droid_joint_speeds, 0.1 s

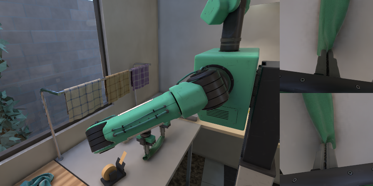R joints 45 30 -83 108 51 -88 -14, 415 -80 56, -5 -1 -100, 100 0 -5, 2. L joints 62 37 -105 112 58 -71 -7, 412 133 55, -4 0 -100, -100 0 4, 2. Torso joints 793. Base. Camera -40 773 730, 56 -75 -34, -81 -58 -5

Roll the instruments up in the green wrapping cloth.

[-0.04, -0.03, 0.00, -0.10, 0.12, -0.01, -0.06, 1.00, -0.05, -0.03, 0.00, -0.09, 0.14, 0.03, -0.09, 1.00, 0.000, 0.000, 0.000, 0.00]
